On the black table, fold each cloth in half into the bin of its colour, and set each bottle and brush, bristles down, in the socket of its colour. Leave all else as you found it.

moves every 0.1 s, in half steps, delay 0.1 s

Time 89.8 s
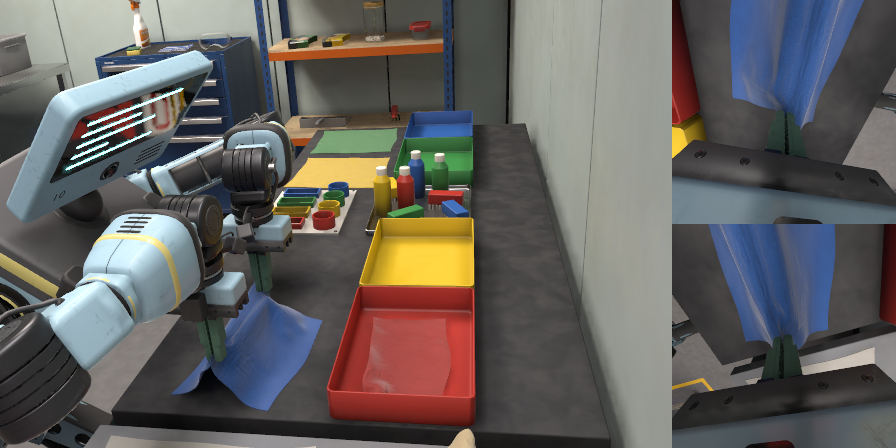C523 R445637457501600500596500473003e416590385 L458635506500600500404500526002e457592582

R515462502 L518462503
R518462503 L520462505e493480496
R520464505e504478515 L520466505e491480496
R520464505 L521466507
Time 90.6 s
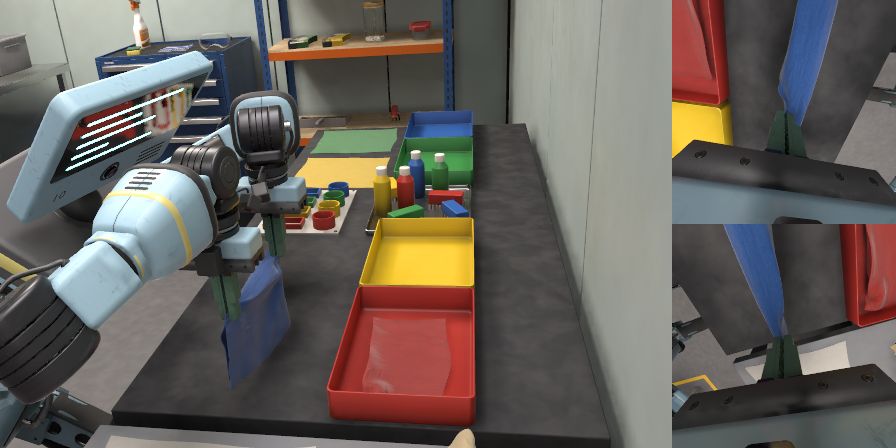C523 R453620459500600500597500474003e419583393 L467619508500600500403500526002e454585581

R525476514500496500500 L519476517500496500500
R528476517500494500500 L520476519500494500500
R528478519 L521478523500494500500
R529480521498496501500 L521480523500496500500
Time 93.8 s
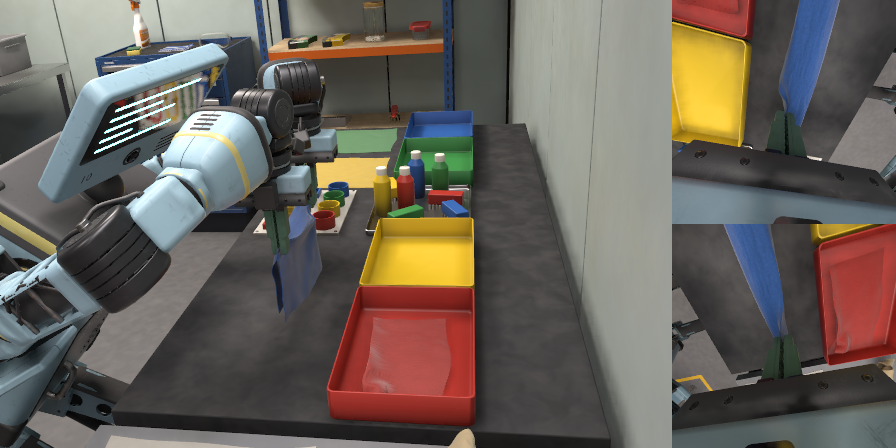C523 R470611488500600500598500481003e430579427 L479609538500600500402500519002e457583607

B501523499
B501524500
B502526500
B502527500
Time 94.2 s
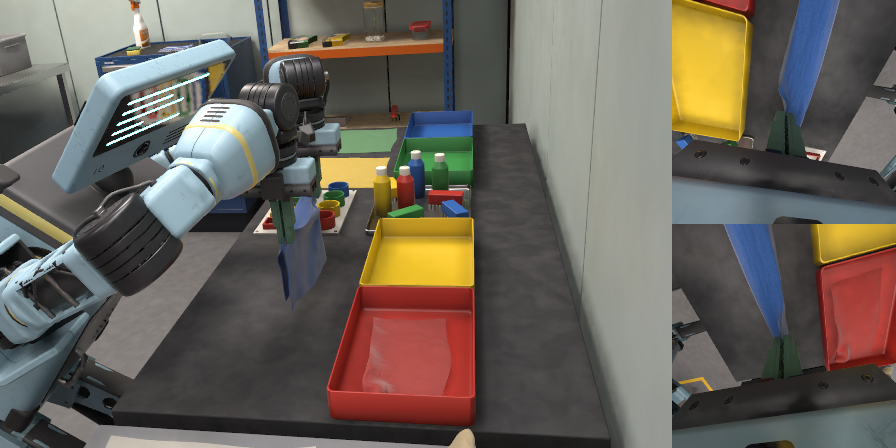C523 R472611498500600500598500481003e432579438 L481609548500600500402500519002e459583617

B502527500
B501528500
B501529499
B502531499
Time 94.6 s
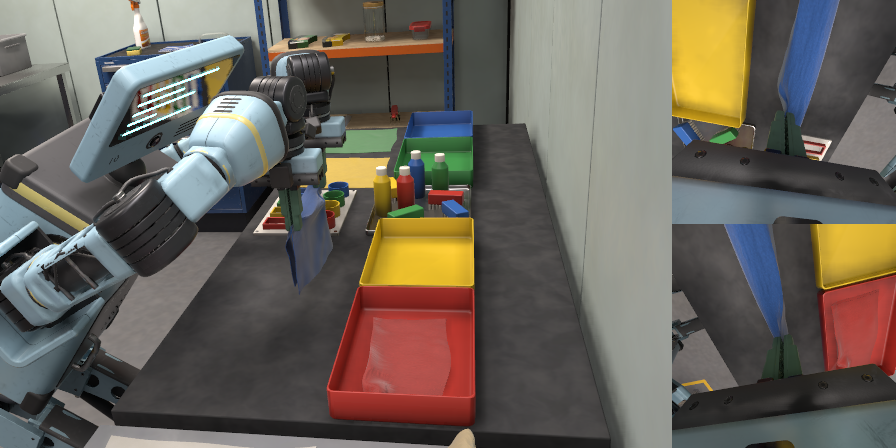C523 R474611509500600500598500481003e434579447 L483609559500600500402500519002e461583626

B502531499
B502532500
B502533500
B502534500
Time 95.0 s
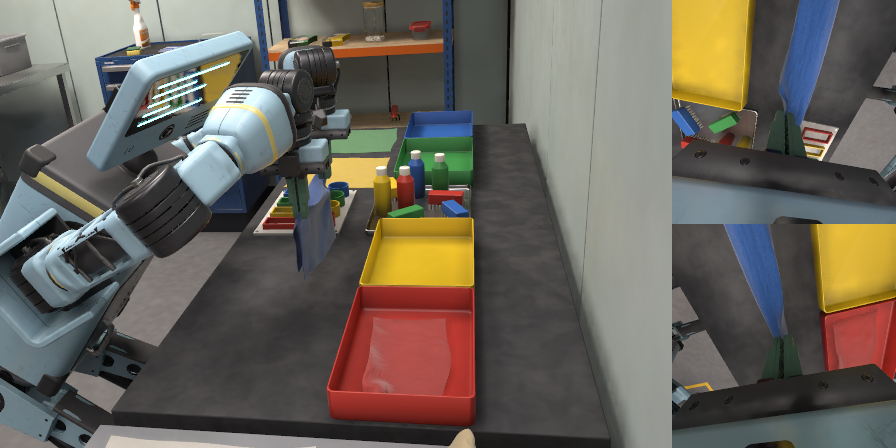C523 R476611522500600500598500481003e436579460 L486609572500600500402500519002e464583640

B502535499
B502535499
B502536499
B502536500
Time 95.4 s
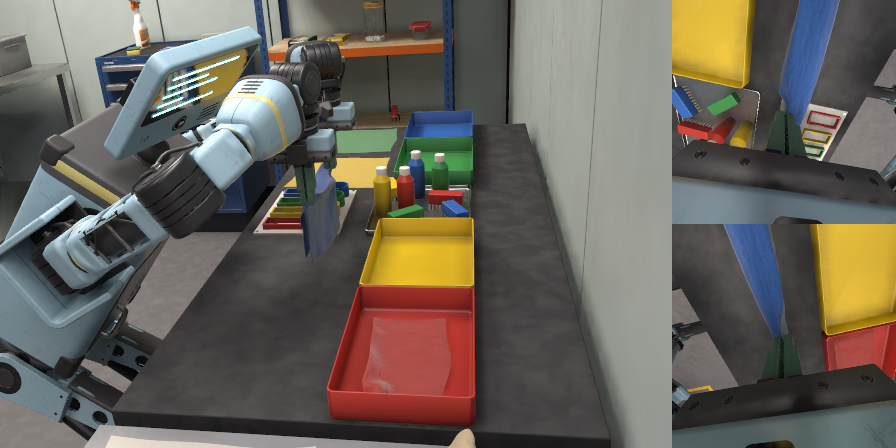C523 R479611539500600500598500480003e439579479 L489609589500600500402500520002e467583658

B502537500
B502537500
B502538499
B502539499
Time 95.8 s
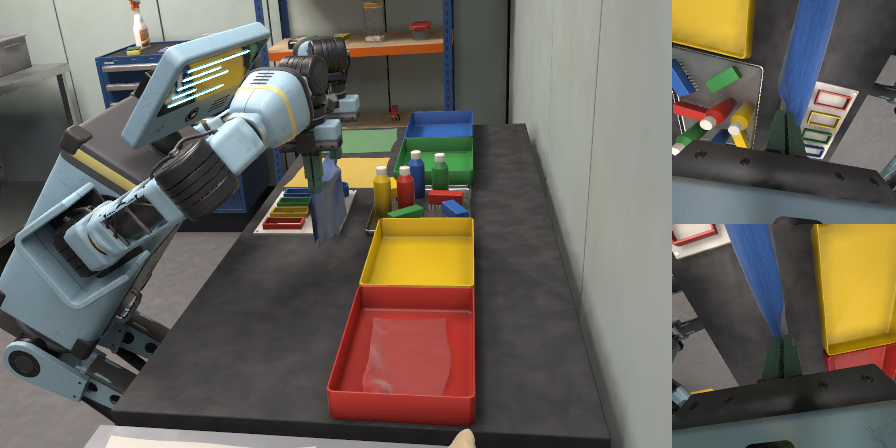C523 R482611553500600500598500480003e442579491 L492609603500600500402500520002e470583670

B502539499
B502539500
B502540500
B502540499
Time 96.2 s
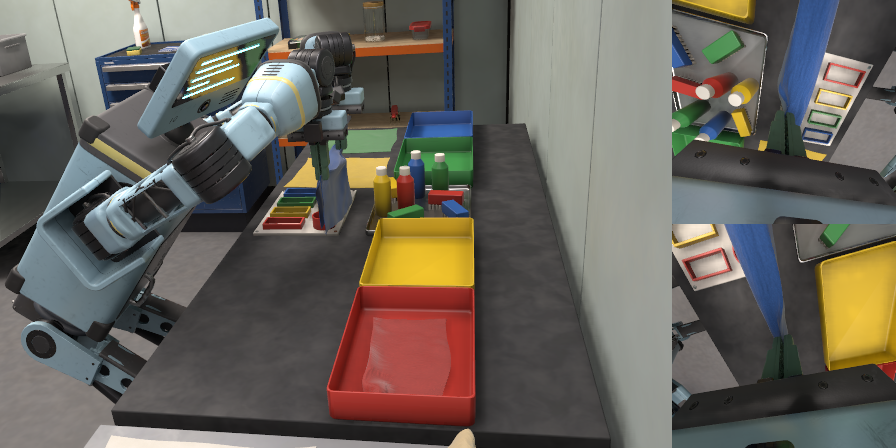C523 R486611571500600500598500480003e445579512 L496609621500600500402500520002e474583691

B502540499
B503540500
B503541500
B502541499
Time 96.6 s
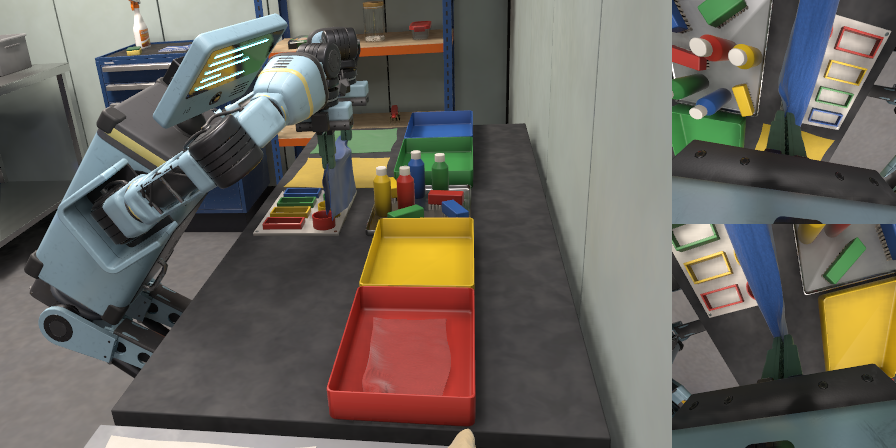C523 R489611589500600500598500480003e449579529 L499609639500600500402500520002e478583709

B502541499
B502541499
B502541500
B502541500
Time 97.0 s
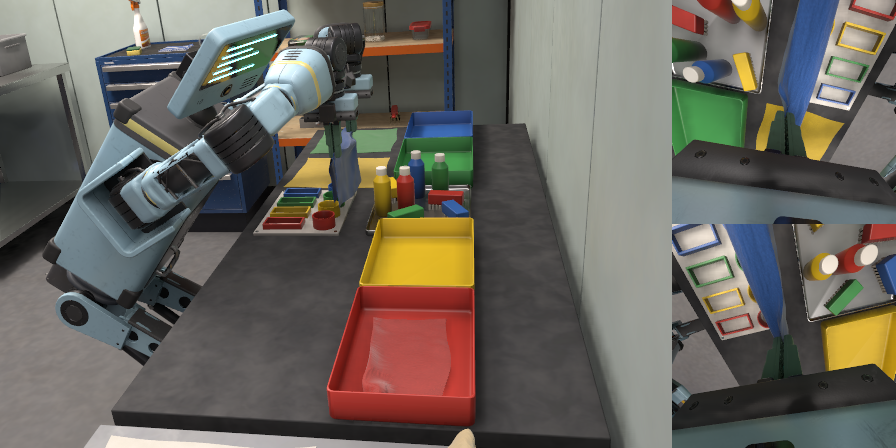C523 R492611604500600500598500480003e451579542 L502609654500600500402500520002e480583722

B503541500
B503541499
B502540499
B502540499
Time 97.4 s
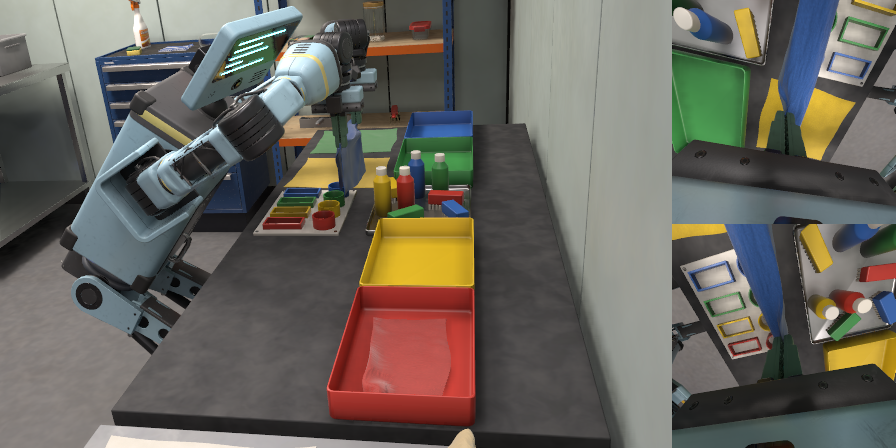C523 R496611624500600500598500480003e455579564 L506609674500600500402500520002e485583744

B502541499
B502540500
B502539500
B502539499
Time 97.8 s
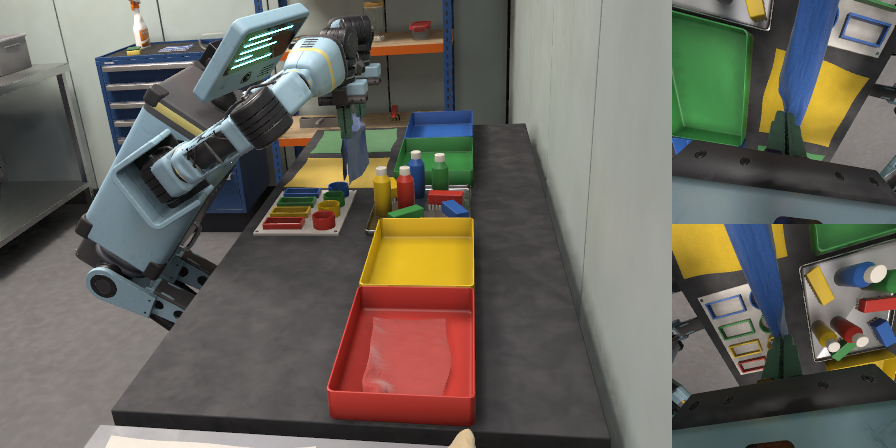C523 R499611641500600500598500480003e459579582 L510609691500600500402500520002e488583761

B503539499
B503539500
B502538500
B502537499
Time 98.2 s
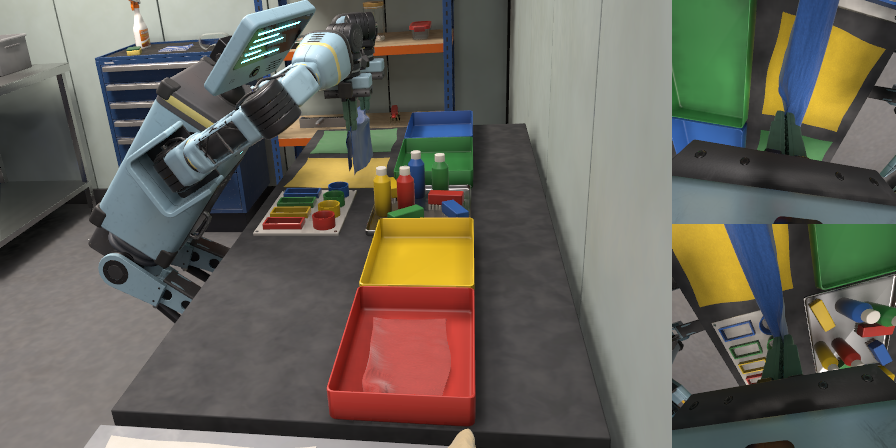C523 R502611656500600500598500479003e461579594 L513609706500600500402500521002e491583774

B502536499
B502536500
B502536500
B502535499
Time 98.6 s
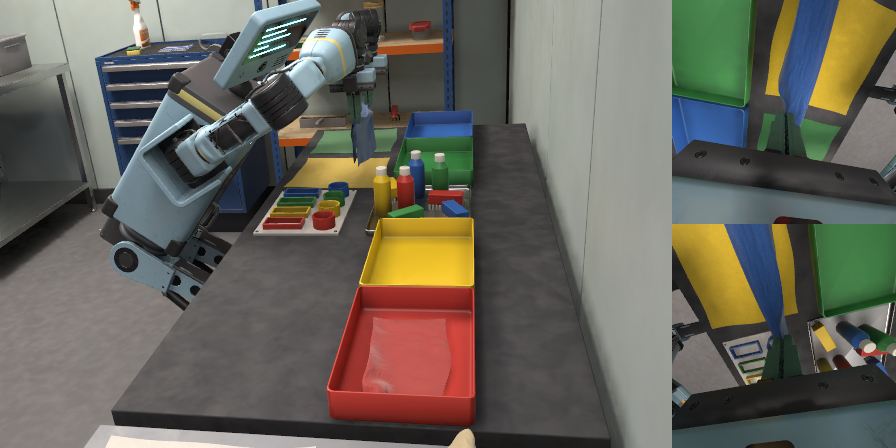C523 R506611673500600500598500479003e465579614 L516609723500600500402500521002e495583793

B502534499
B502533500
B502533500
B501532499
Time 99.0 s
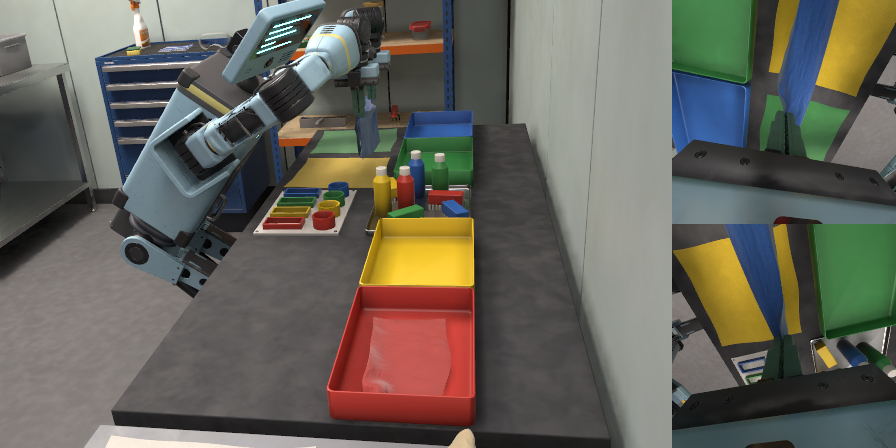C523 R509611688500600500598500479003e468579628 L520609738500600500402500521002e499583807

B501531499
B502530500
B502530500
B502529500
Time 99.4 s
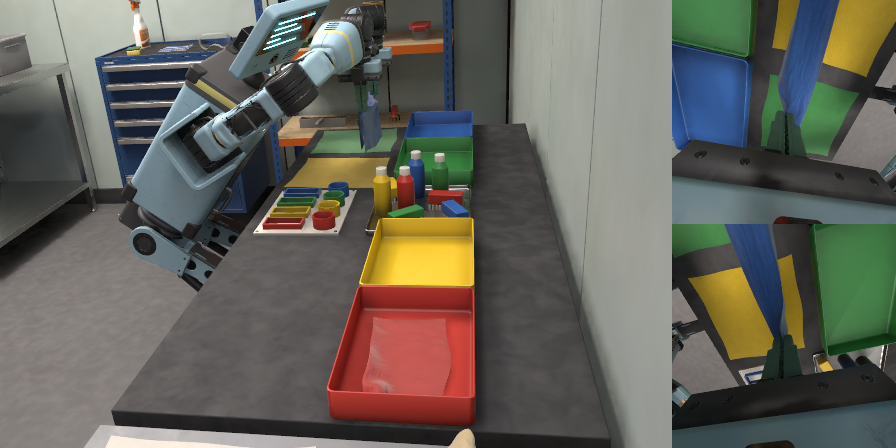C523 R511611699501600500598500479003e470579638 L522609749500600500402500521002e501583817

B501527499
B501526499
B501525500
B502524500
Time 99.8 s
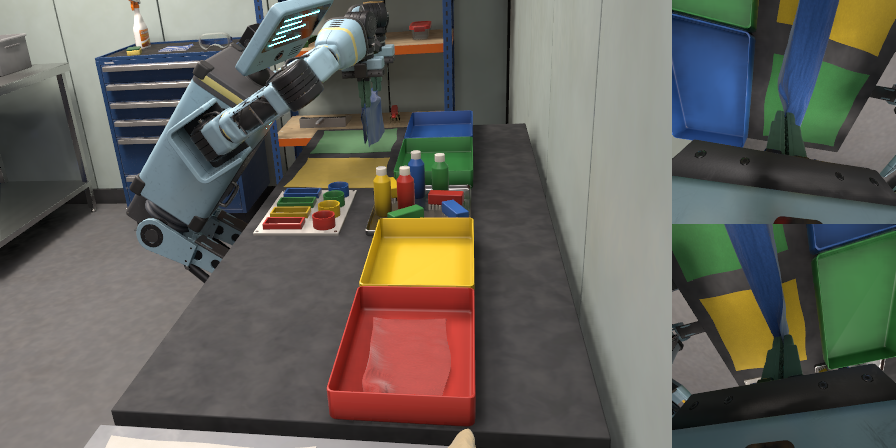C523 R514611712500600500598500479003e473579653 L524609762500600500402500521002e504583832

B502523500
B501522500
B501521500
B501520499
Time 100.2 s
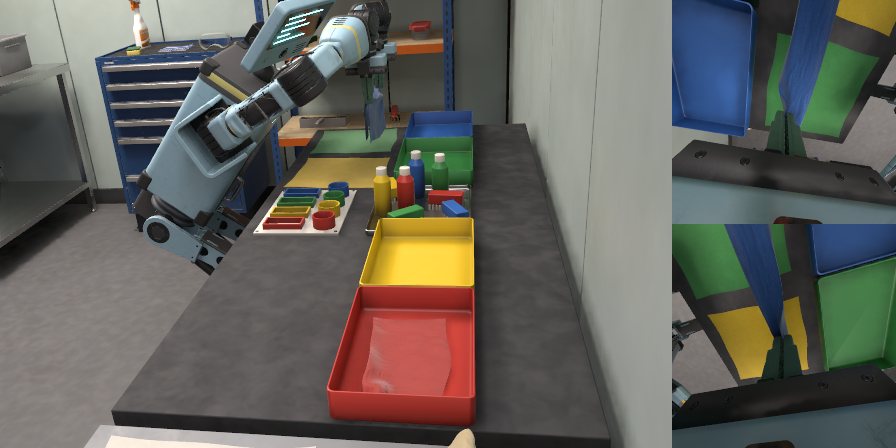C523 R516611722500600500598500479003e475579662 L527609772500600500402500521002e506583841

B501519499
B501517500
B501516500
B501515500
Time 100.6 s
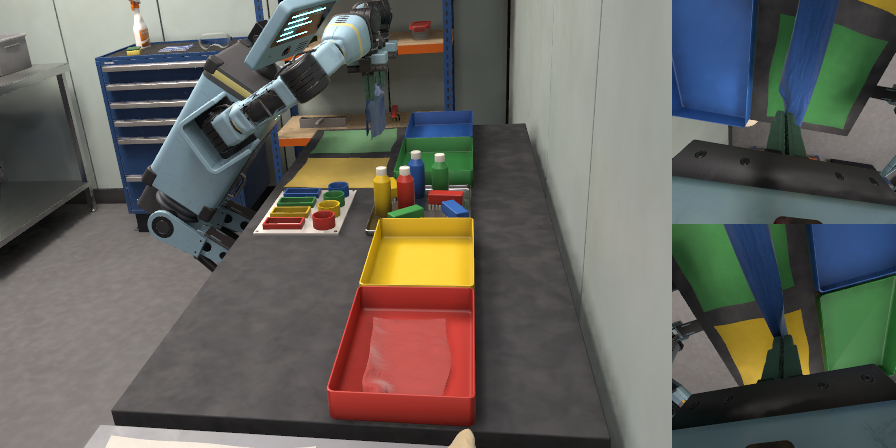C523 R517611729500600500598500479003e476579668 L528609779500600500402500521002e507583847

B501514500
B501512500
B500511500
B500510500
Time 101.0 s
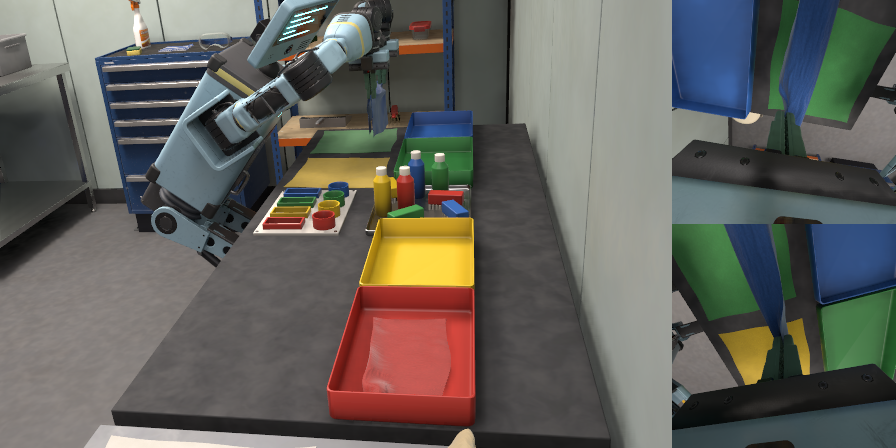C523 R519611736500600500598500479003e477579675 L530609786500600500402500521002e509583854

B500509500
B501507500
B501506500
B500505499
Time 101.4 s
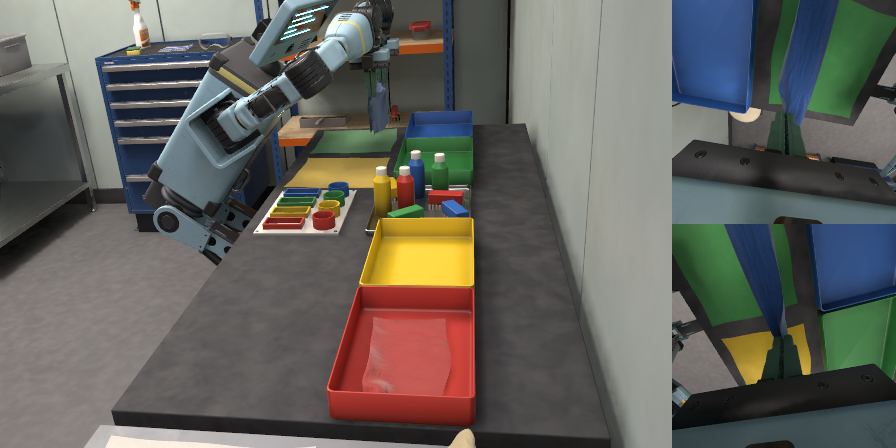C523 R520611739500600500598500479003e478579679 L530609789500600500402500521002e510583858

B500503499
B500502500
hold
hold
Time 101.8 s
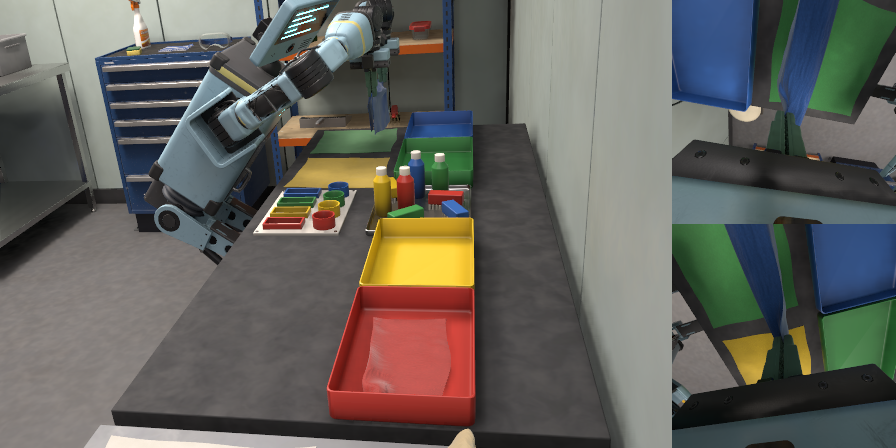C523 R520611740500600500598500479003e478579679 L531609790500600500402500521002e510583858

hold
hold
R500500500 L500500500
hold
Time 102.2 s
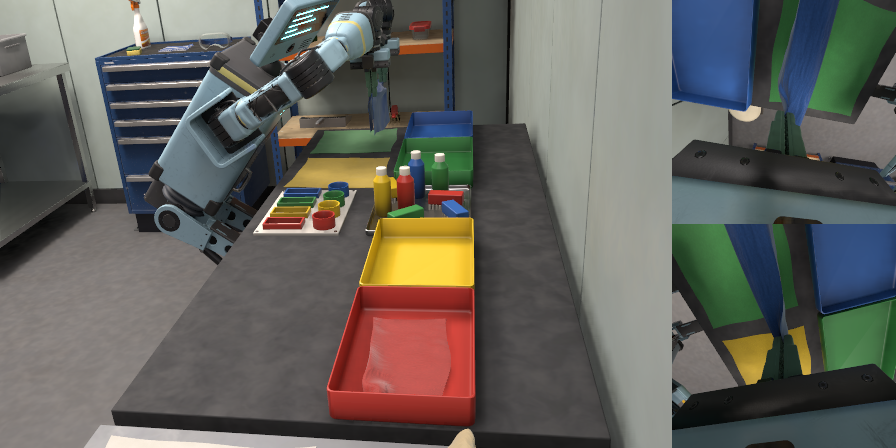C523 R520611740500600500598500479003e478579680 L531609790500600500402500521002e510583858

hold
hold
hold
hold
